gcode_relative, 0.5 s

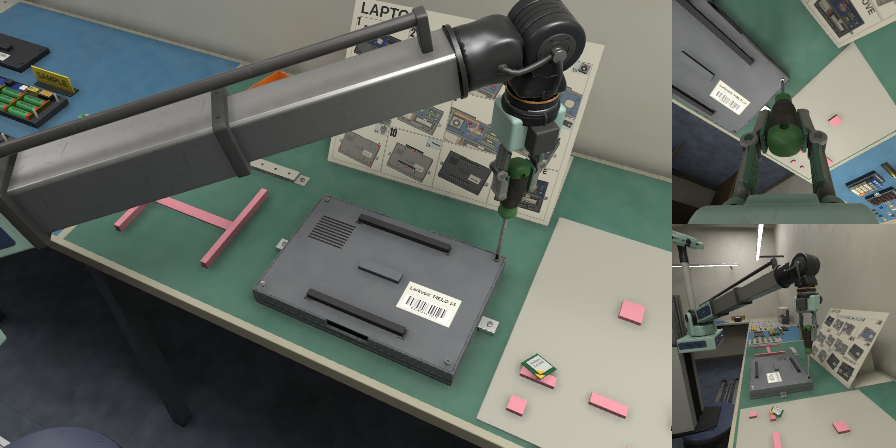R 594 -742 200, 0 -1 -100, 70 -71 1, 31. Base. Camera -59 -847 820, 58 35 -74, 46 -88 -6

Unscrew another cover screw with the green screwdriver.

G91 G1 X2.0 Y3.4 Z0.1 A-0.2 B0.4 C63.7 S21.7
